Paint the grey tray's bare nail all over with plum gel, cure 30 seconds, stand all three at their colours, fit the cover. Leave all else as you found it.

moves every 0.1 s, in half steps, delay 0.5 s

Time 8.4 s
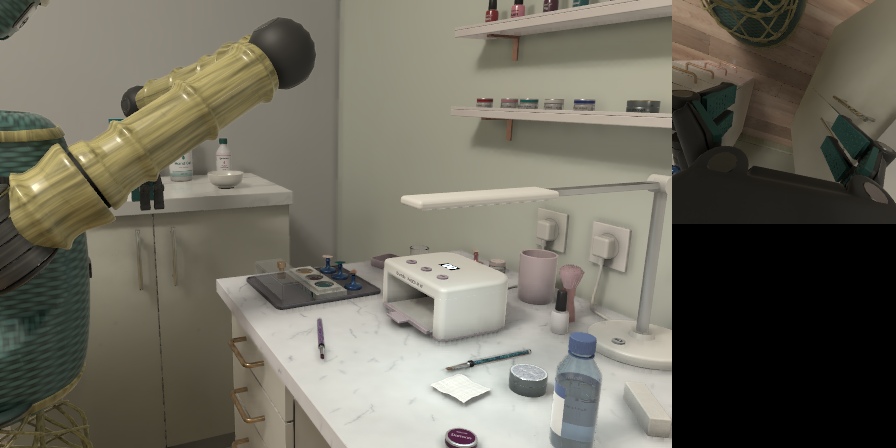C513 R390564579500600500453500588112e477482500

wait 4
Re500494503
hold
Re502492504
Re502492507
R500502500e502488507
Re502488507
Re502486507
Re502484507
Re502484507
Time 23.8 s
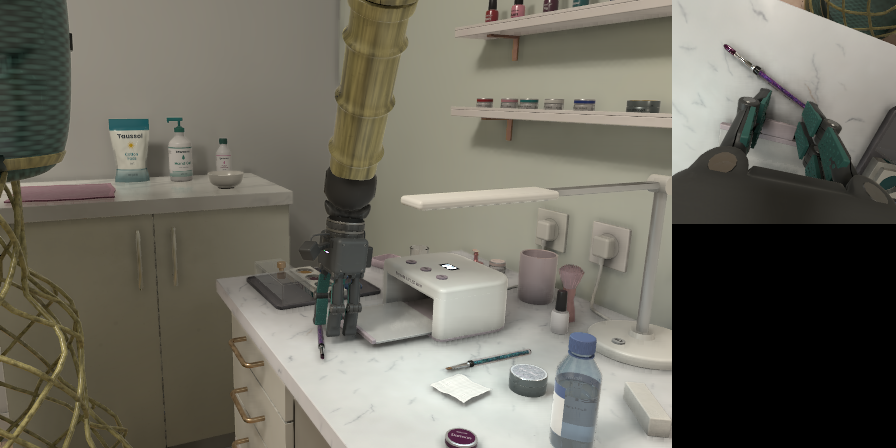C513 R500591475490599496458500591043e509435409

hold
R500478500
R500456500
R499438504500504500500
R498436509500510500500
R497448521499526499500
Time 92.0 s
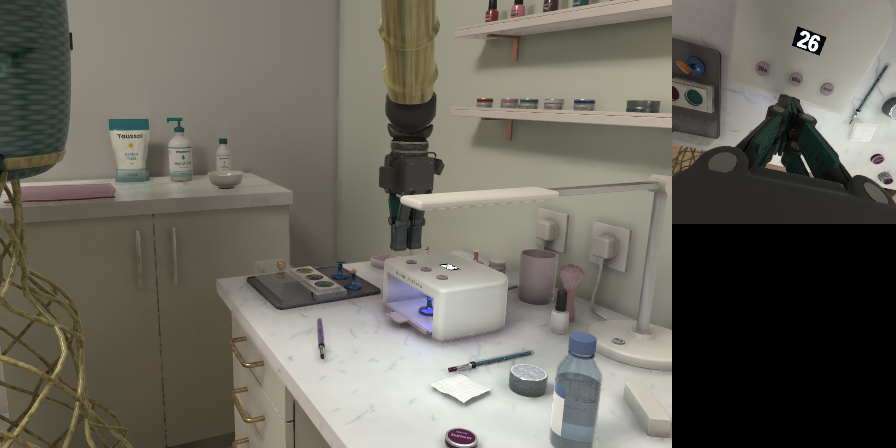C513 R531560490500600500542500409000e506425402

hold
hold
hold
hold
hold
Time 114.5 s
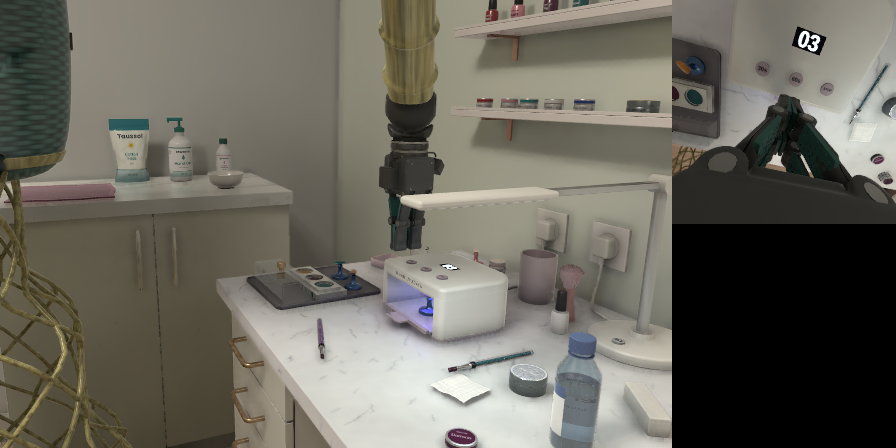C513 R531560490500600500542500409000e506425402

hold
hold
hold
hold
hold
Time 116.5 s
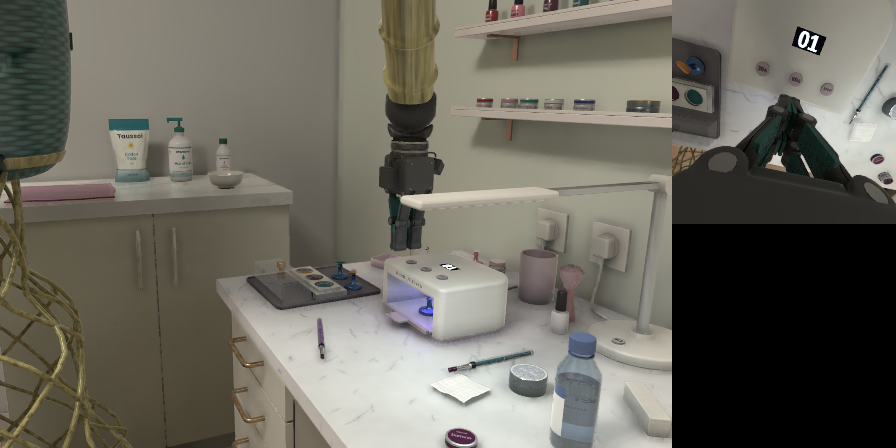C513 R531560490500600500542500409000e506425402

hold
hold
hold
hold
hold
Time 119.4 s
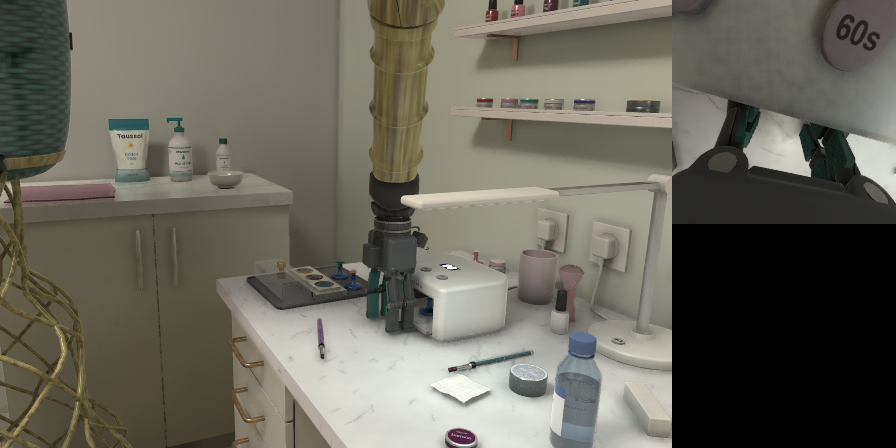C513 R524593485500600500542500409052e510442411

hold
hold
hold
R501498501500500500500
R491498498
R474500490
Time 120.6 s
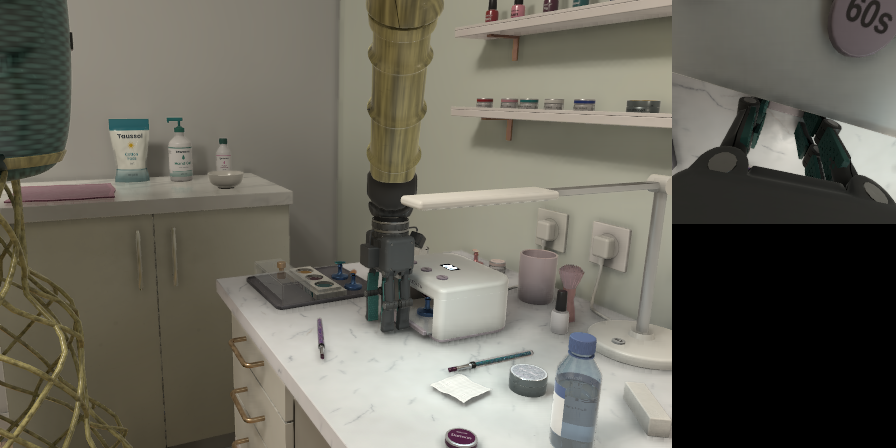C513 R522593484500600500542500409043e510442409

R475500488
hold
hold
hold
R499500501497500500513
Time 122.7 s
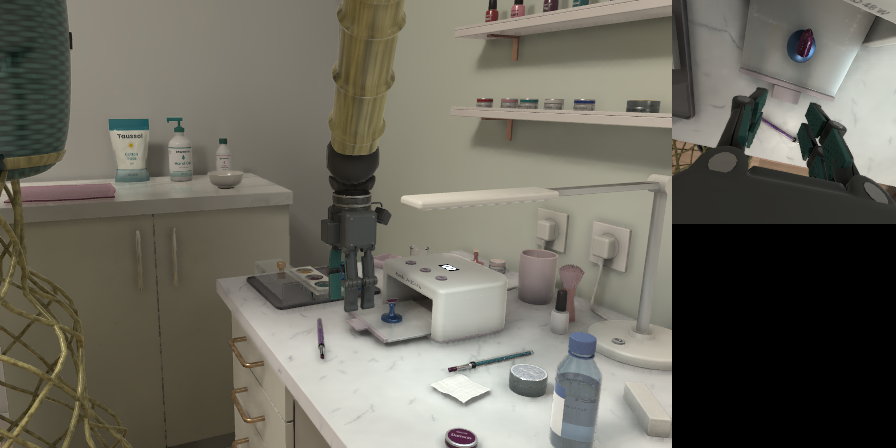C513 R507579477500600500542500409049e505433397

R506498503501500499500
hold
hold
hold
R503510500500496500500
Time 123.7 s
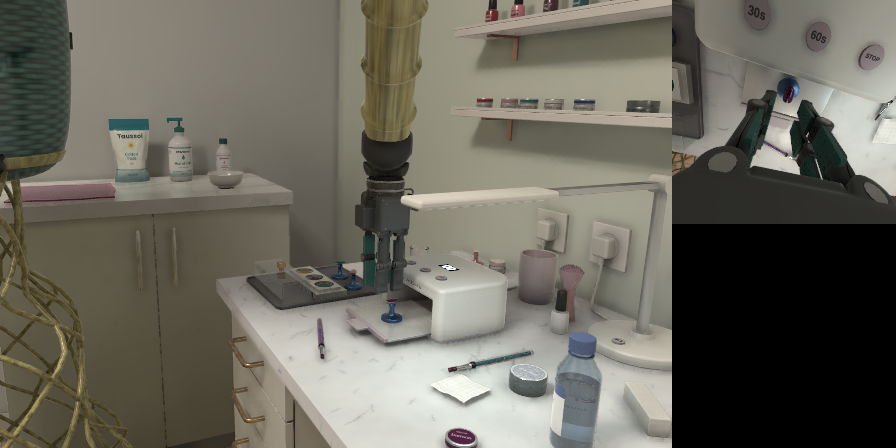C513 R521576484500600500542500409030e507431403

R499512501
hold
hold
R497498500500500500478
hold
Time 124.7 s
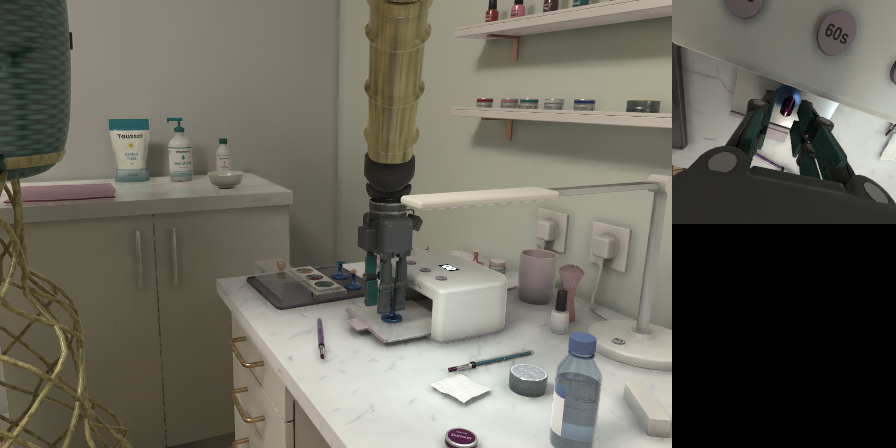C513 R522585484500600500546500411024e509436406

R497464503e494482486
R489462515e495482490
R479470529499500501500
R468482550497500503500
R458496564497500506500
R451500572496500507500
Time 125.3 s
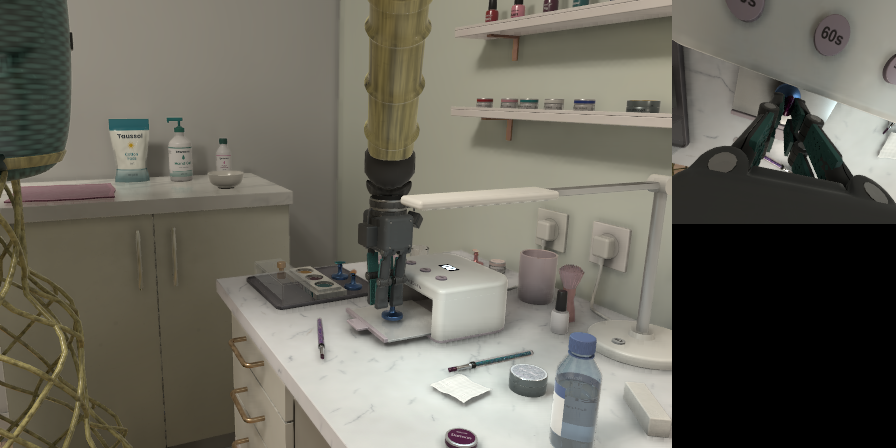C513 R522582484500600500546500411012e508435406

R450498573497500506500
R451498572497500506500
R451500572497500506500
R450500573497500506500
R451498572497500506500
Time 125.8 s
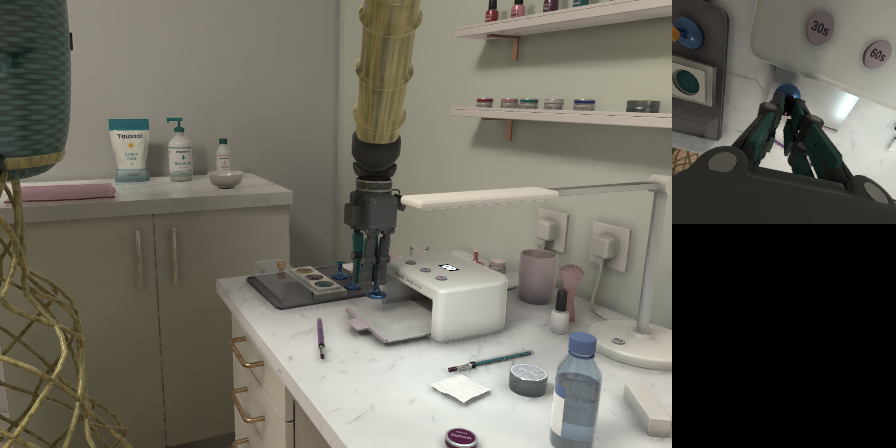C513 R514577496497600498546500411011e510432412

R451498572497500506500
R449500570497500506500
R452500570499500504500
R456500566499500504500
R466506550499500504500e499522540
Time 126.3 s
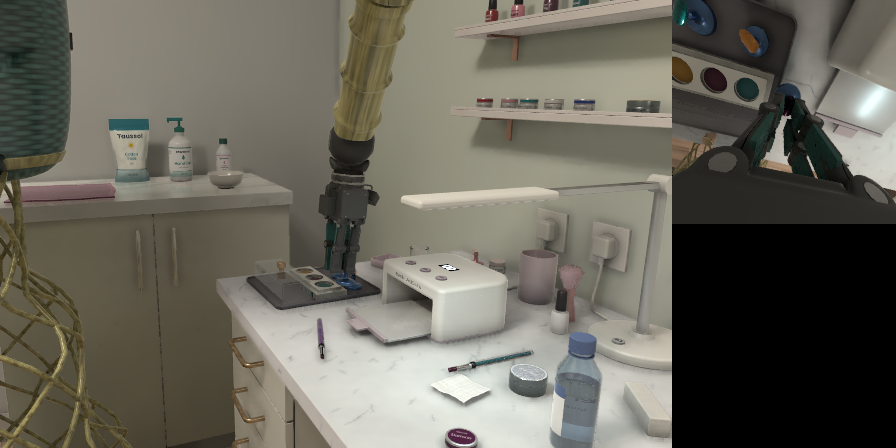C513 R501577515492600495546500411011e513434431

R477514531e500524524
R491512513e499514516
hold
hold
R497498500
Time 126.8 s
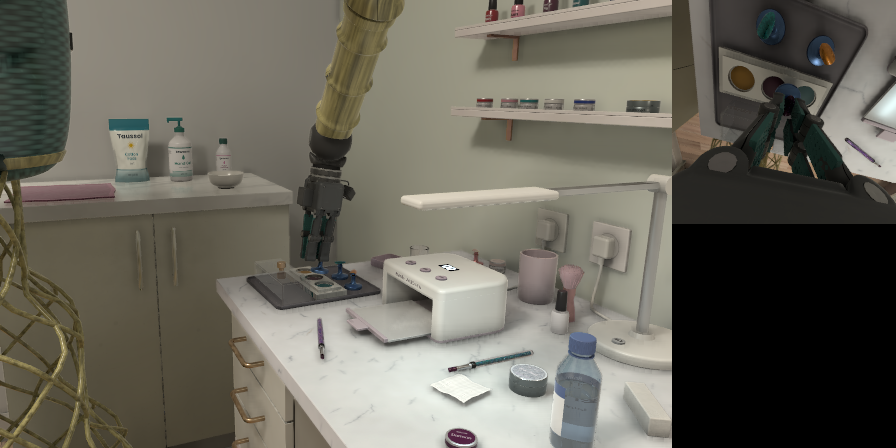C513 R489577533487599493546499411011e513437450

hold
hold
R500500500
hold
hold
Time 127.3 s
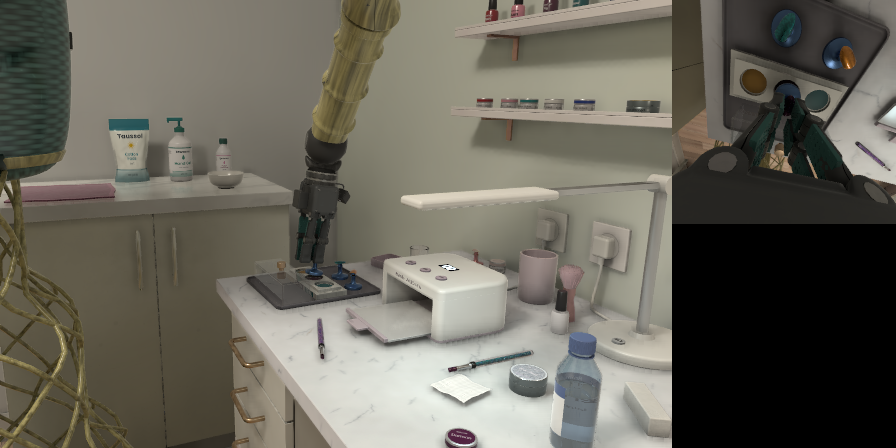C513 R487579536487599493546500411011e513440454

R497506500
R497512500
R499510501
R503506503
R503504503503502497500
R500504500504502493500
R499504499505500488500
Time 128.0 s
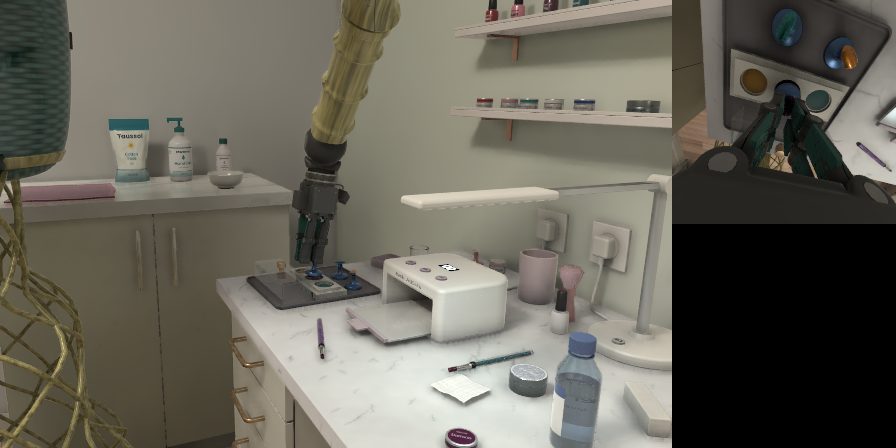C513 R487580536486599493546500411011e513440454

R494506497506498487500
R494506497506500484500
R494506497506500487500
R496504499504500493500
hold
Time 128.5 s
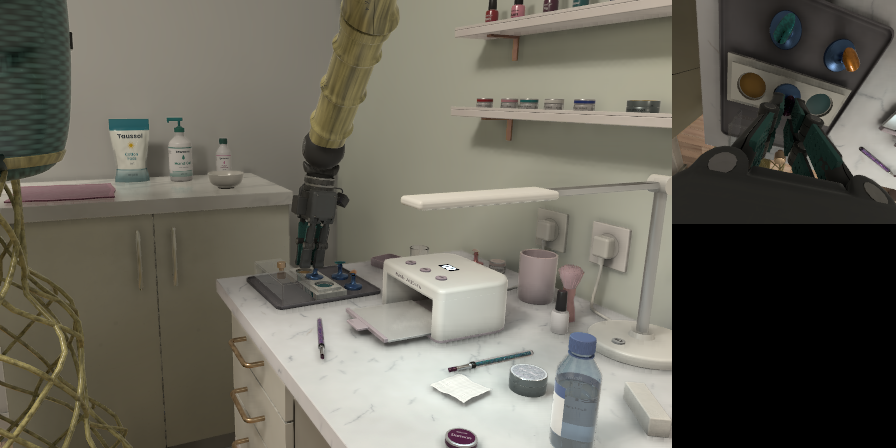C513 R487582536490599495545500411011e513441455

R500500500
R500500500500500500500
hold
hold
R500500500500500500515
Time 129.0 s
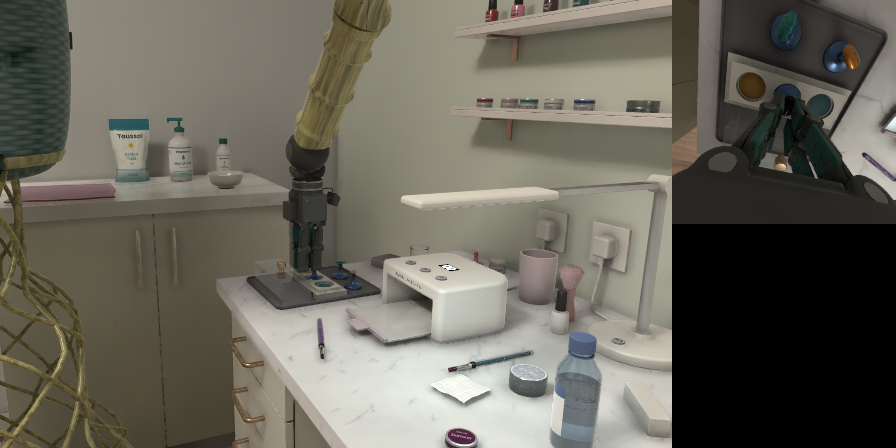C513 R486584535500600500545500411011e512438457

hold
hold
hold
hold
hold
R500480503
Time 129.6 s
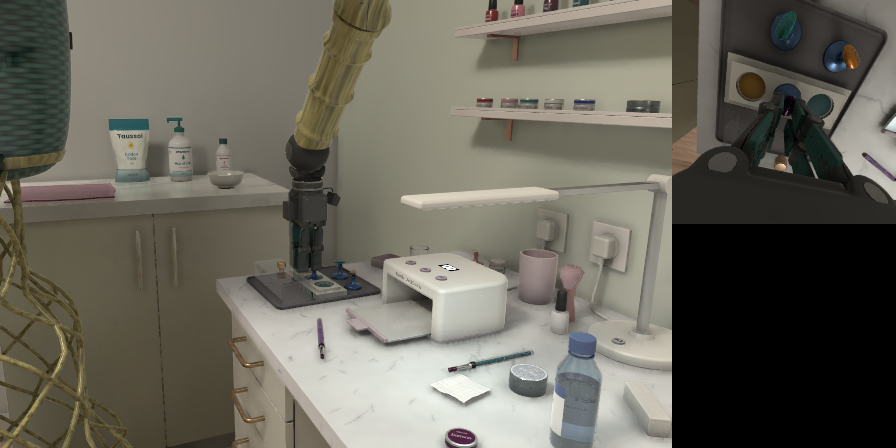C513 R486584535500600500545500411020e512438457

R503462506500504500500
R515460519500512500500
R526472534500522500503
R539488552500532500500
R547502562500536500500
R541508550500532500500
R527504536500524500500
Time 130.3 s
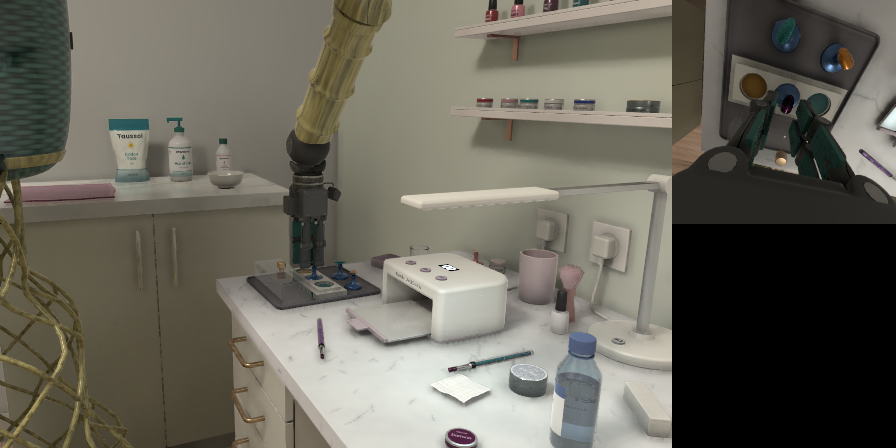C513 R486580536500600500544500410027e512435456

R514502518500512500500
hold
hold
hold
hold
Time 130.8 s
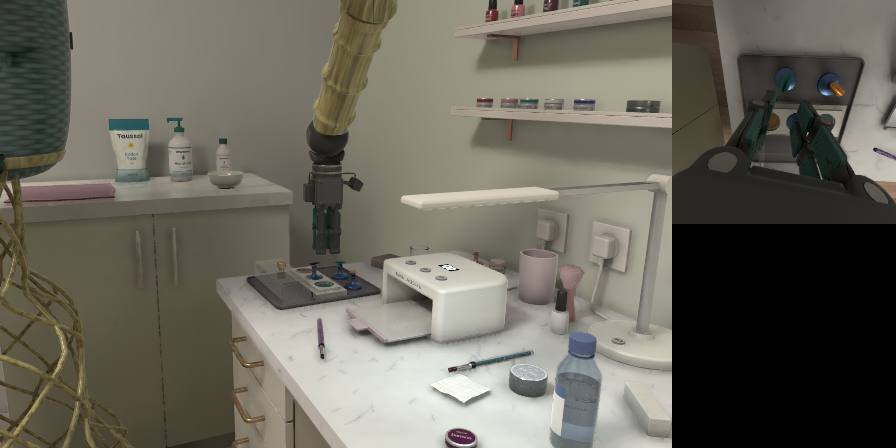C513 R496577548500600500519500402030e511437462

R503510500500502500500
R506522500500506500500
R506532500
R503534500500504500500
R501530501
R500522500
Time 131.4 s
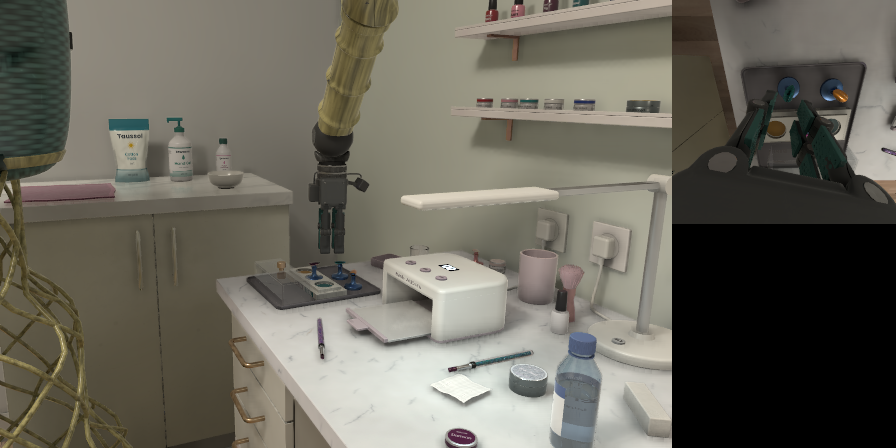C513 R498578550500600500514500401030e511438463

R500512500
R500504500
hold
R499500501500500500478
hold
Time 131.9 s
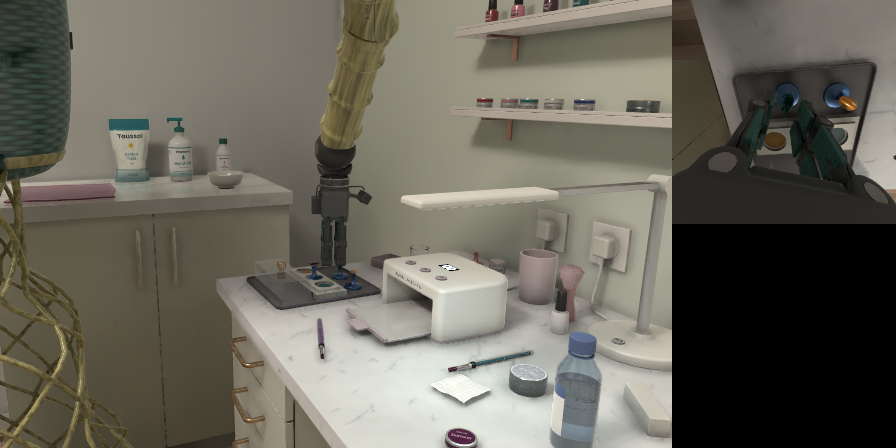C513 R499584550499600500510500400030e511444465

hold
R500498500
hold
R500498500501500499494
hold
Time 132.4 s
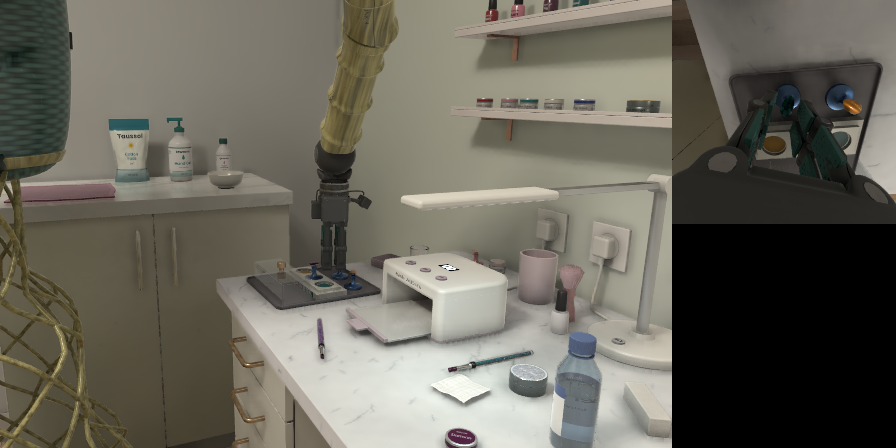C513 R499587550500600500510500401025e511445466

hold
R499480499
R499456499
R499436501
R497430497499498501500
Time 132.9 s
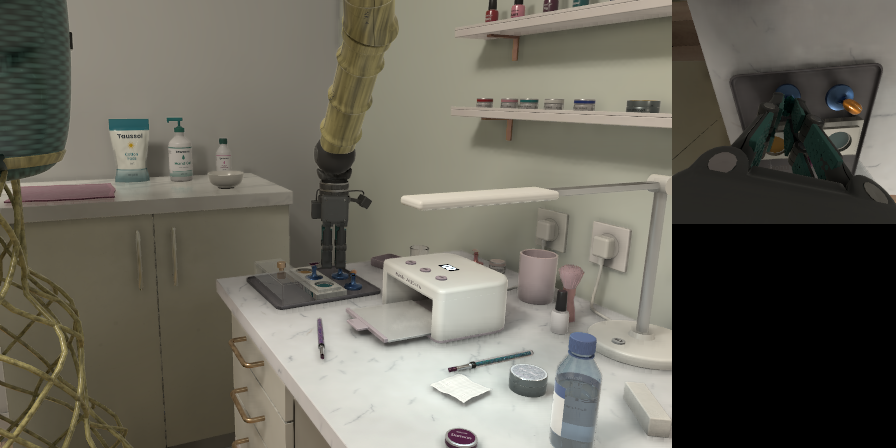C513 R499587550500600501510501401012e511445465

R493444480496492504500
R491468459496484507500
R484488437496476510500
R482496422496470513500
R478500418496468516500
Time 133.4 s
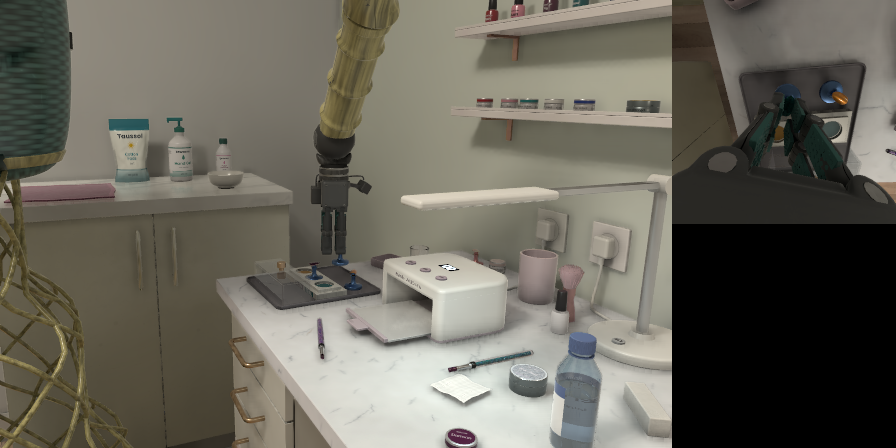C513 R499577550500600501510501401012e511439463

R478504423495470514500
R483516444496478510500
R490530466497486506500
R495540485
R500540497
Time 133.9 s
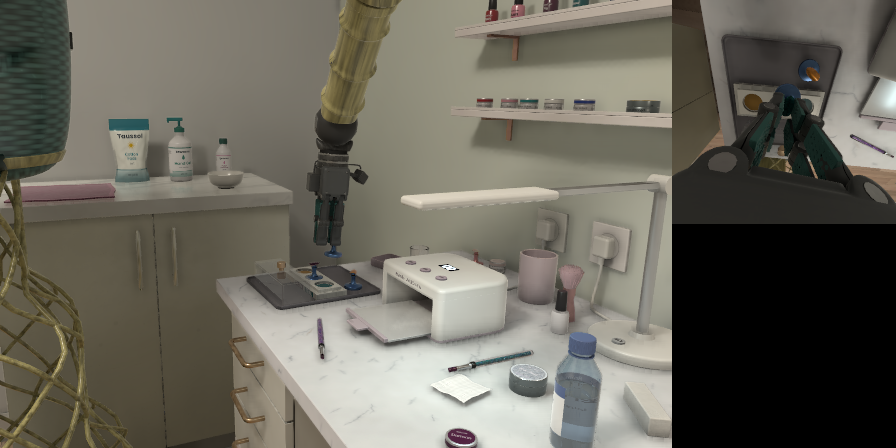C513 R495571536492600497530500405012e512433450

R500524500500500500500
hold
hold
hold
hold
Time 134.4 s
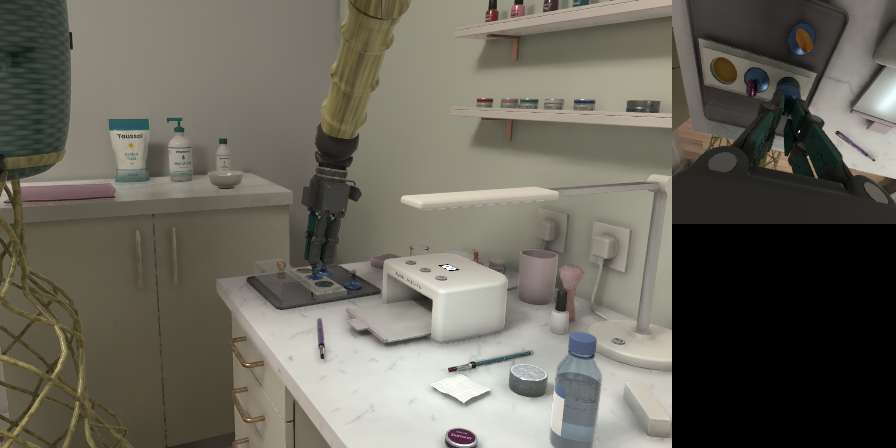C513 R492577525486599493543500410012e513437442

R499506501
R499512501
R501512501
R504508504
R503504503501500496500
R500504500504500493500
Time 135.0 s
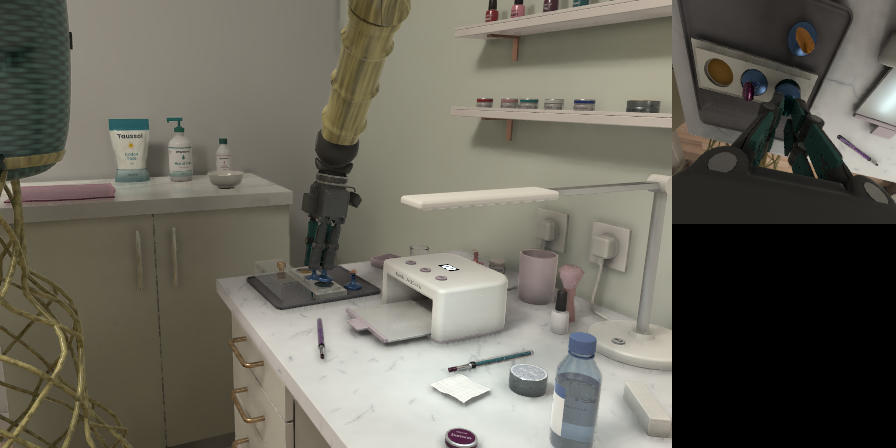C513 R492579525486599493543500410012e513439443

R499504499505500488500
R496506499506500487500
R496506499506500484500
R494506497506500487500
R496502499504500493500
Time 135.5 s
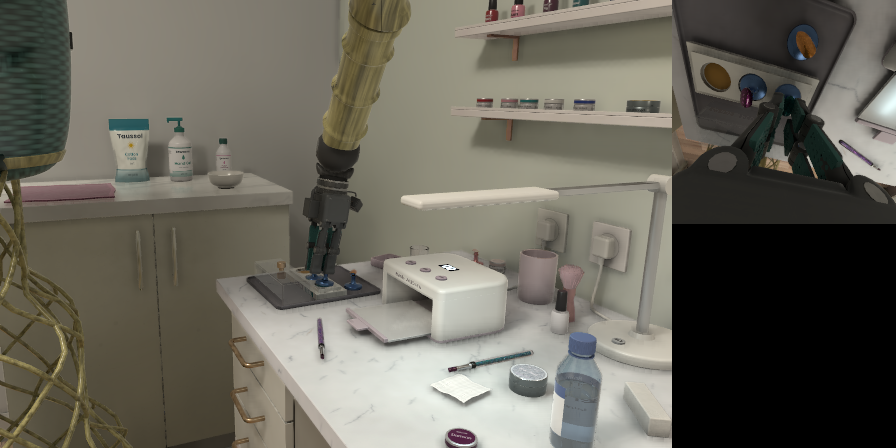C513 R493582525487599494543500410012e513441444

hold
hold
R499500501500500500514
hold
hold
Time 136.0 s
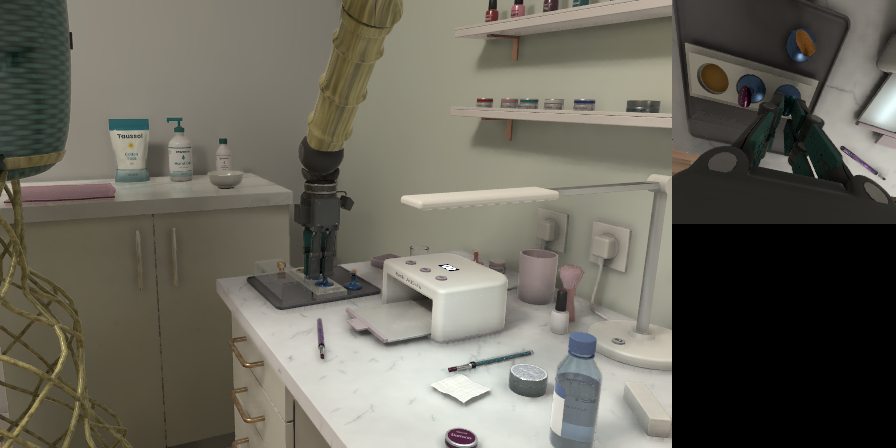C513 R492584525499600500544500410012e513438445

hold
hold
hold
R500484500
R503468500500496500500
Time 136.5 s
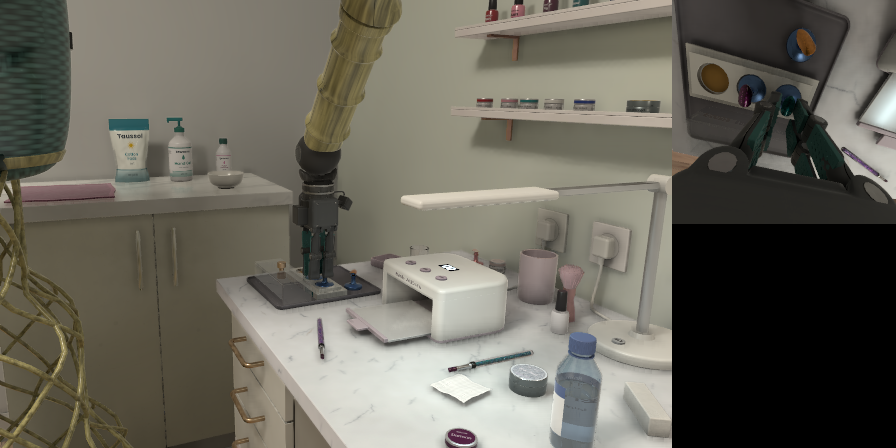C513 R492584525500600500543500410026e513438445

R510462504500482500500
R520468508500468500500
R529482510500456500500
R535494513500446500503
R539500514500440500500
R539504514500440500500
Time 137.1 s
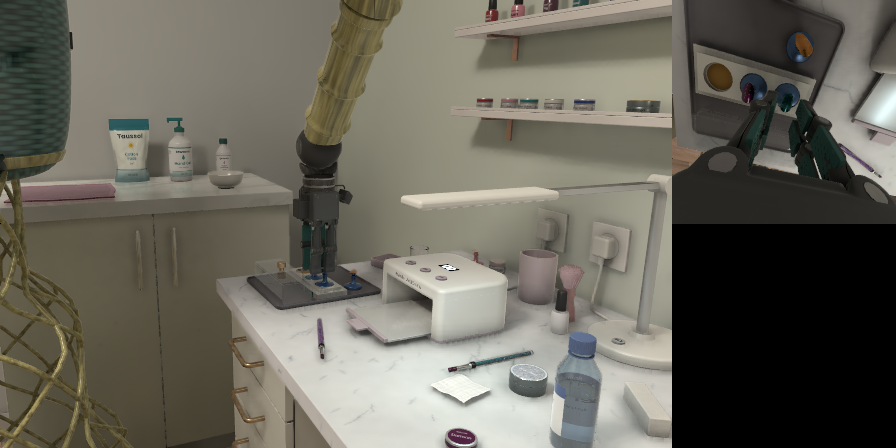C513 R492580525500600500546500411026e513436444

R536504514500442500500
R533504511499446499500
R527502509499456499500
R519502506500468500500
R509500505500484500500
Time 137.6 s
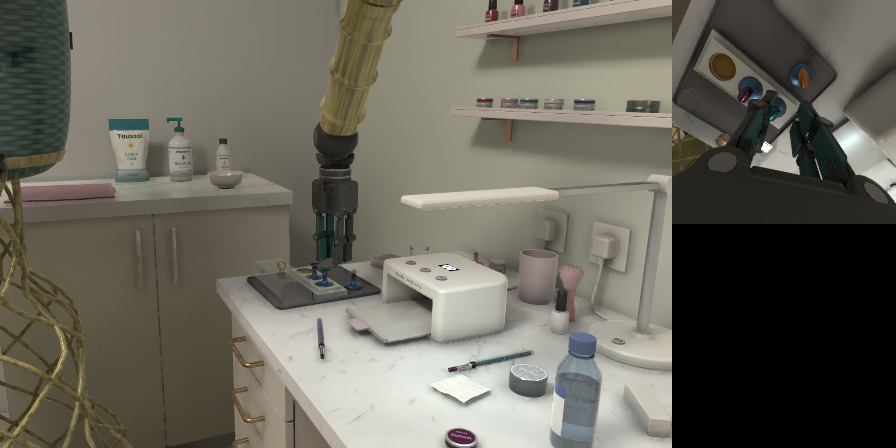C513 R501576528500600500581500441029e512432445

R503500503
hold
hold
hold
R501510499501496499500
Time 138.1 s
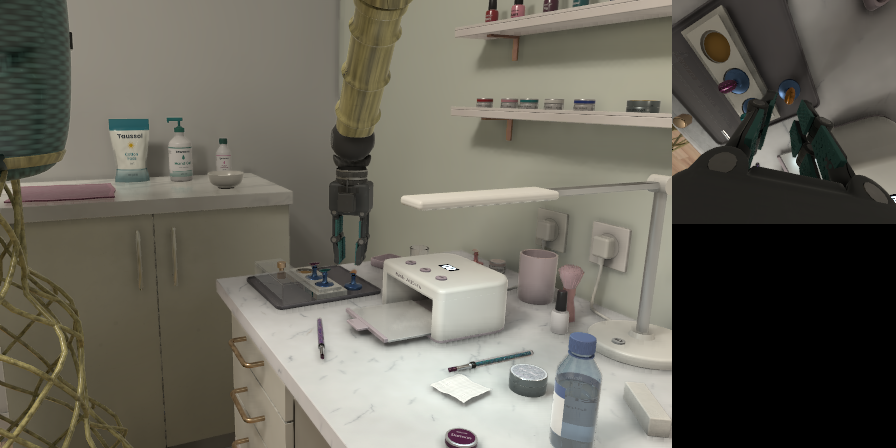C513 R508577530500600500597500478029e513433447

R503522500501492499500
R504532501500492500500
R504534501500494500500
R503530500
R500524500
R500512500500500500500
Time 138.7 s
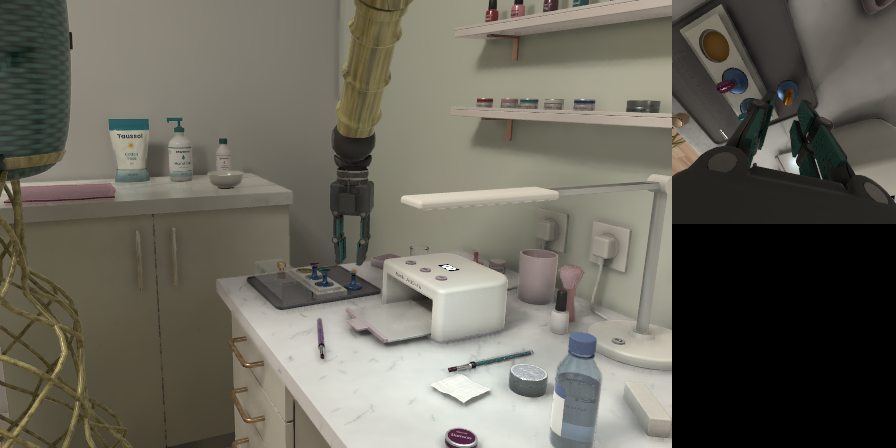C513 R509578530500600500598500479029e513434447

hold
hold
R500498500500500500478
hold
hold
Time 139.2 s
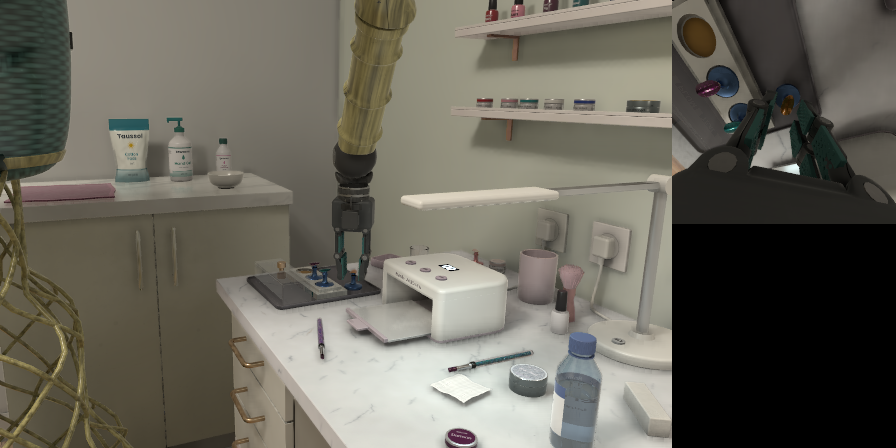C513 R509586530500600500599500484029e513439450

hold
hold
R500500500500500500495
hold
hold
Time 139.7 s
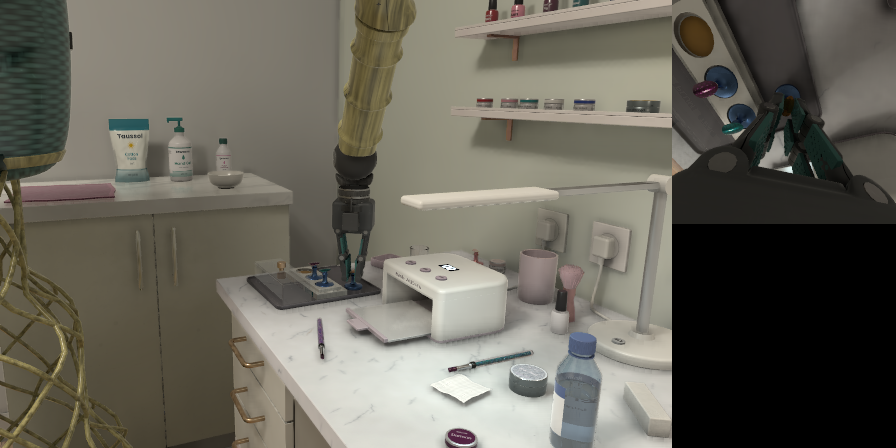C513 R509587530500600500599500484012e513440450

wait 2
R500480500
R500456500
R499436501
R493430502500502500500
R483444509499514501500
R468468520494526503500
R449488529492542506500
R434496540490556508500
R425500540490562508500
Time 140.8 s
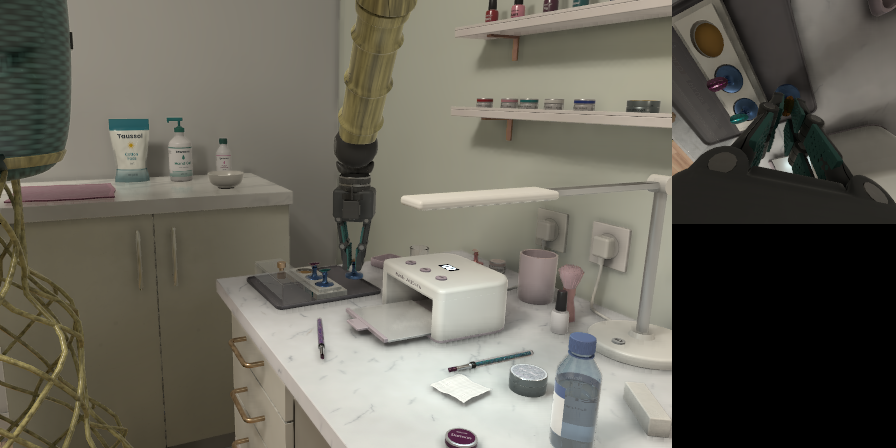C513 R509579530500600500599500484012e513434447

R424500542490564508500
R428500540492562506500
R435502538492556506500
R453514528493540505500
R471528517497524503500
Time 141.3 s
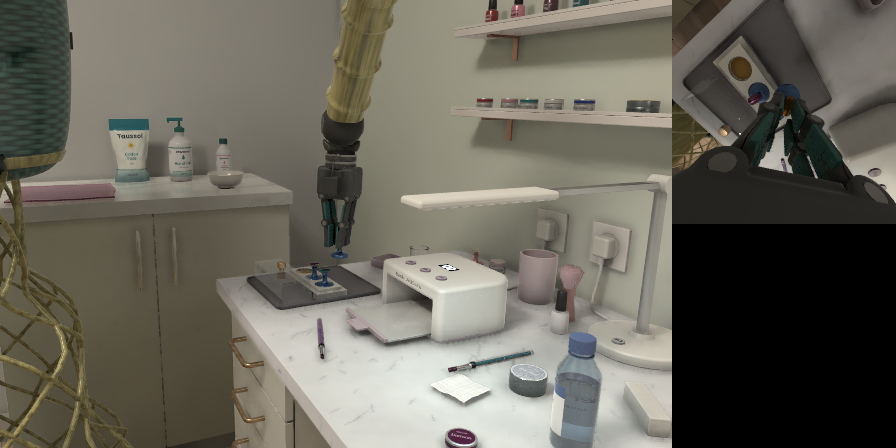C513 R499571536496600496589502455012e511429453

R486540506499512501500
R494540500
R500526500
hold
hold
